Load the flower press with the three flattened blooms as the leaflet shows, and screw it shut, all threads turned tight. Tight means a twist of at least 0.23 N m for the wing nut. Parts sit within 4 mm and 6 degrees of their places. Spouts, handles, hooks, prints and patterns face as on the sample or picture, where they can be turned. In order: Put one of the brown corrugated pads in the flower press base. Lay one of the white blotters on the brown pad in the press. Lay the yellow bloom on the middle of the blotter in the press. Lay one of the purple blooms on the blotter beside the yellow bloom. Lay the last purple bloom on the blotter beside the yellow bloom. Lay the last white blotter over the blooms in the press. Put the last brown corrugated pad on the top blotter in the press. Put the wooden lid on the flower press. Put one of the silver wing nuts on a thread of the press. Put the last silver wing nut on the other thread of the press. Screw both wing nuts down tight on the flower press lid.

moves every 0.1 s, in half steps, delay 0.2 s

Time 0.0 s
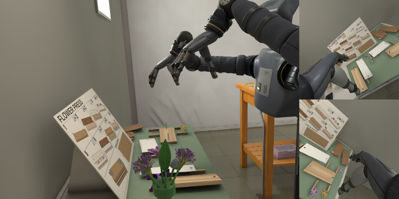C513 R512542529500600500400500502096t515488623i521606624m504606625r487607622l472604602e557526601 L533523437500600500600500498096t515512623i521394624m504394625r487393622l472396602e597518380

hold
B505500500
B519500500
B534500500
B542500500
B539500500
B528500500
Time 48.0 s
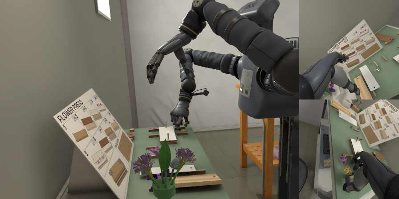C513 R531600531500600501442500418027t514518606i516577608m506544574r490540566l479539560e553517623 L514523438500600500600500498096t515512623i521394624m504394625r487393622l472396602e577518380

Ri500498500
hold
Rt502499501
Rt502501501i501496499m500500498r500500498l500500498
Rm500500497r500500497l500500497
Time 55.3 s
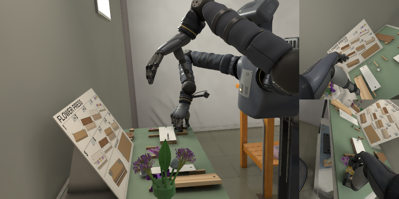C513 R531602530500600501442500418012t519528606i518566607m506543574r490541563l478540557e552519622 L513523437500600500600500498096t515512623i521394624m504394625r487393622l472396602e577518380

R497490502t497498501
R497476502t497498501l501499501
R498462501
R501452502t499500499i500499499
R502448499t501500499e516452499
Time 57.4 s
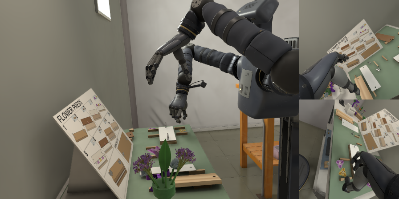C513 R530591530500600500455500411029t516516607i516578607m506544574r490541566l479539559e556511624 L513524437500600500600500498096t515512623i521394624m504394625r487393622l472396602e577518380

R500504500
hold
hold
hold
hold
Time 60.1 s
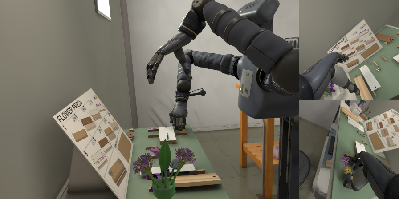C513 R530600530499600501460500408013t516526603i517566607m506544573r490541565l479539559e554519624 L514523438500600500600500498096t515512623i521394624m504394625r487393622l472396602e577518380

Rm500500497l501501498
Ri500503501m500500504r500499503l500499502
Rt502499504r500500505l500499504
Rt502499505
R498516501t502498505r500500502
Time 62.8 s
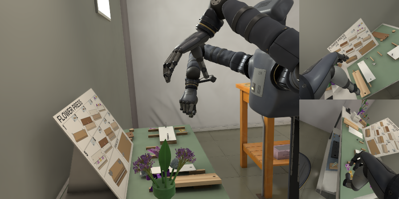C513 R545585530500600500460500408013t517527607i518567608m506544574r490540566l479539560e572510625 L529523437499600500600501498096t515512623i521394624m504394625r487393622l472396602e591518380

hold
hold
hold
hold
hold
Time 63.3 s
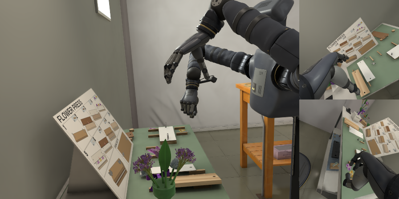C513 R544585530500600500460500408013t517527607i518567608m506544574r490540566l479539560e573510625 L528524437500600500600500498096t515512623i521394624m504394625r487393622l472396602e592518380

hold
hold
hold
Rt500498502i499503504m500500502
Rt501490512i499513514m499500516
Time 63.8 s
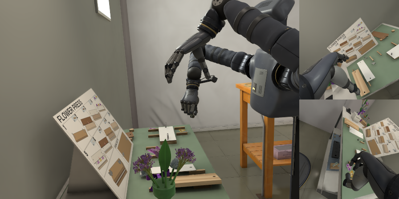C513 R544585530500600500460500408013t517527607i518567608m506544574r490540566l479539560e573510625 L528524437500600500600500498096t515512623i521394624m504394625r487393622l472396602e592518380

Rt502480517i501527517m498516538
Rt498471515i505533511m499548547
Rt497472506i505522503m501560534
Rt499482501i505509500
Rt499491498
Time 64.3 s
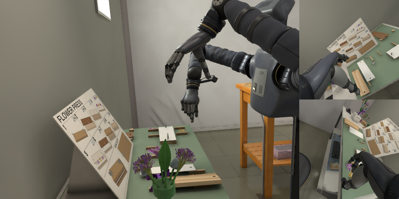C513 R544585530500600500460500408052t519508623i518594625m505557612r490540566l479539560e573510625 L528524437500600500600500498096t515512623i521394624m504394625r487393622l472396602e592518380

Rt499496499i502500500m500508499
Rt499497499i501503499m500504500
Ri501503499
Ri500502500
Ri500501500
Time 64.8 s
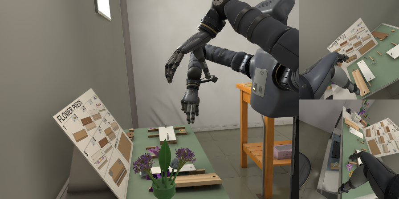C513 R544585530500600500460500408096t515488623i523603625m506605625r490540566l479539560e573510625 L528524437500600500600500498096t515512623i521394624m504394625r487393622l472396602e592518380

hold
R500494500
R500488500500502500500
R496486501500508500500
R491484501500516500500t500504501i500496501m500496500
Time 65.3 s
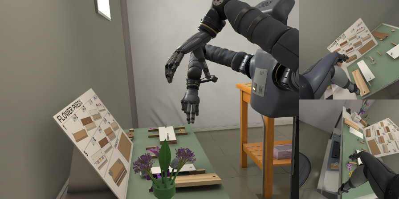C513 R544585530500600500460500408096t516487623i524606624m506607625r490540566l479539560e574510625 L528524437500600500600500498096t515512623i521394624m504394625r487393622l472396602e592518380

R487486499500524500500t499512501i500488501m500488500
R484492498500530500500i500487501
R483498499500534500500t500513500i500488500m500488500
R481500501500536500500t500512500i500489500m500488500
R481500501500536500500t500514500i500488500m500488500
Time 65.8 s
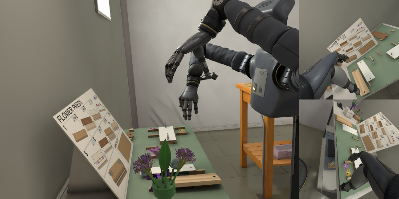C513 R542581530500600500445500417084t515497624i523595626m506597625r490540566l479539560e574508625 L528523437500600500600500498096t515512623i521394624m504394625r487393622l472396602e592518380

R481500501500536500500t500514500i500488500m500488500e485494481
R480500499501536502500t500512500i500488500m500488500
R480498499501536502500t500510500i500489500m500488500
R480500499500538500500t500508500i500495500m500495500
R479500502500538500500t500502500i500496500m500495500
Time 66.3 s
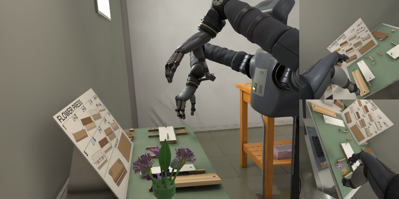C513 R536581530500600500420500440048t515516624i523578626m506579626r490540566l479539560e570507621 L528523437500600500600500498096t515512623i521394624m504394625r487393622l472396602e592518380

R481502501500536500500t500502500m500497500
R483504499500532500500i500497500
R486514500500526500500t500504499i500497499m500497499r500501498l500501498e481498472
R490522499500520500500t500501500i500499500m500499500r500501500l501500500e483504478
R494526499501512502500i500501500l500500501
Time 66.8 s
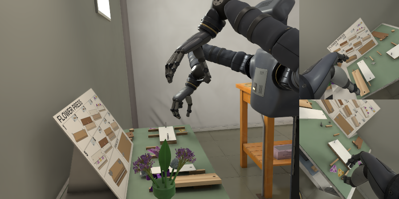C513 R531582530500600500404500471033t515522624i523570626m506570626r490540566l479539560e565508615 L528524437500600500600500498096t515512623i521394624m504394625r487393622l472396602e592518380

R497526499501506502500r500500501l500500501
R498518501
R501510502
hold
hold
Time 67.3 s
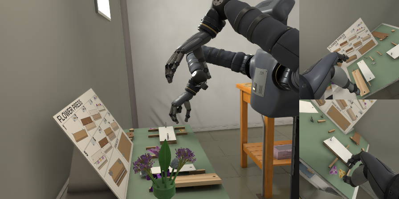C513 R529588530499600500402499481031t515523624i523570625m506569625r490541566l479539560e561510611 L528524437500600500600500498096t515512623i521394624m504394625r487393622l472396602e592518380

R500500500
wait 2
R500506500
R498514501499500498500
R498522501
R498526501
R498526501
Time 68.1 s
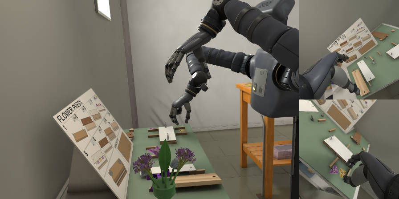C513 R529590530500600500402500481031t515523624i523570625m506569625r490541566l478539559e560512611 L528523437500600500600500498096t515512623i521394624m504394625r487393622l472396602e592518380

R500522500
R500518500
R501516502e497504495
R501514502m500501500
R501514502501500497500
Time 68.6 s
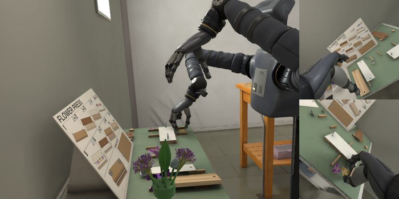C513 R529596531500600500402500481031t515523624i523570625m506569625r490541566l478539559e559516610 L528523437500600500600500498096t515512623i521394624m504394625r487393622l472396602e592518380

hold
Rm500505501
Rt500504500i500496500m500499501
Rt500510500i500495500m500498501
Rt500505500i500495500
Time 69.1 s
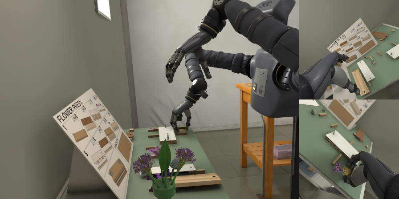C513 R529598531500600500402500481030t515523624i523570625m506566624r490541566l478539559e558517610 L528523437500600500600500498096t515512623i521394624m504394625r487393622l472396602e592518380

Rt500506500i500495500m500497501
Rt500501500i500495500m500497501
Rm500497501
Rt500504499i500499500m500501501
Rt501507498i500499499m500501500r500500497l500500498
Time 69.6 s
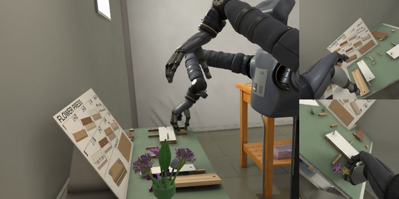C513 R529598530500600500402500481019t515528625i524562626m506561624r490541566l478539559e558516610 L528523437500600500600500498096t515512623i521394624m504394625r487393622l472396602e592518380

hold
Rl501500497
Rr500500497
Rl501501498
Rr500500497l500500498
hold
Rr500501498l500501498
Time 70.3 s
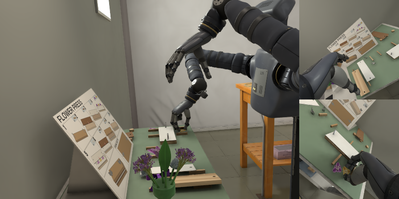C513 R529598531500600500402500481019t515529624i524563625m506562624r490541561l479540556e558516610 L528523437500600500600500498096t515512623i521394624m504394625r487393622l472396602e592518380

R498502501
R497500499
R493498500
R490492499
R493480500
R496470501
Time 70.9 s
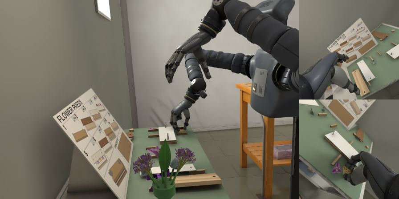C513 R528597531501600500402501481018t515530624i524564625m506561624r490541559l479541554e558516610 L528524437500600500600500498096t515512623i521394624m504394625r487393622l472396602e592518380

R498460501
R500456500
R500462500e510472501
R500474500
R500486500
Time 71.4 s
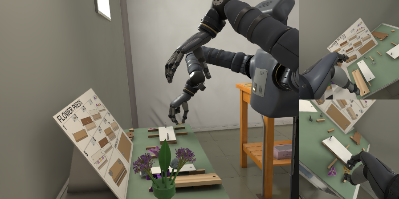C513 R527588530501600500402501481017t515531624i524564625m506562624r490541559l479541554e561512611 L528523437500600500600500498096t515512623i521394624m504394625r487393622l472396602e592518380

R500496500
hold
hold
hold
R493500493
R484500484500504500500
